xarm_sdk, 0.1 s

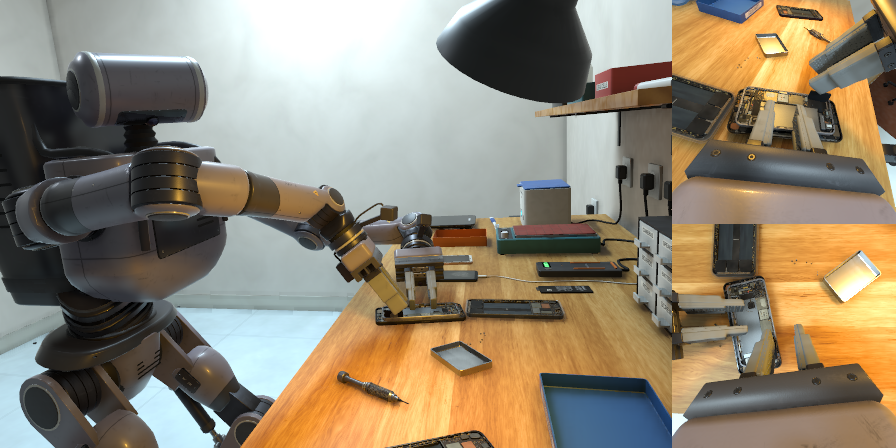R 575 -54 49, 56 3 -83, 16 -98 8, 30. L 608 19 25, 15 -87 -47, -99 -17 -1, 28. Camera 729 -835 339, -30 94 -18, 95 29 -9
right.set_servo_cartesian([574.6, -54.4, 48.7, 174.8, -33.9, 12.2])
right.set_gripper_position(271)
left.set_servo_cartesian([608.0, 18.7, 25.0, -178.9, -62.1, -81.2])
left.set_gripper_position(253)

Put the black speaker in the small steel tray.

right.set_servo_cartesian([572.8, -46.7, 46.6, 176.9, -34.5, 10.6])
left.set_servo_cartesian([606.7, 19.9, 6.5, -179.9, -60.0, -80.3])
